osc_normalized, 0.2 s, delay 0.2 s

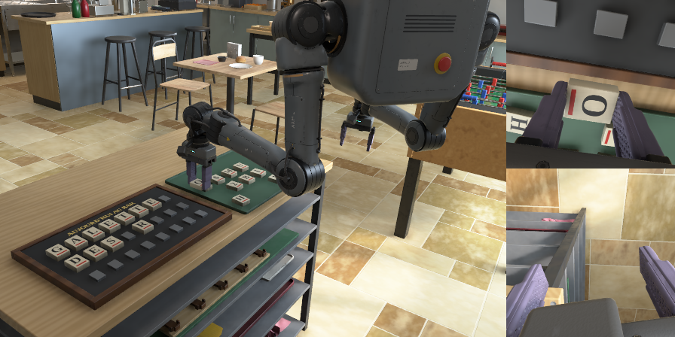R 509 -265 59, 7 0 -100, -67 -74 -5, 94. L 293 413 80, 1 -1 -100, 82 57 0, 46. Base. Camera -928 718 688, 85 -33 -41, -34 -94 5

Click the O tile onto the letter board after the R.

[0.000, 0.000, 0.000, 0.000, 0.000, 0.000, -1.00, -0.161, 0.251, -0.009, 0.000, 0.000, 0.000, 0.09, 0.000, 0.000, 0.000]
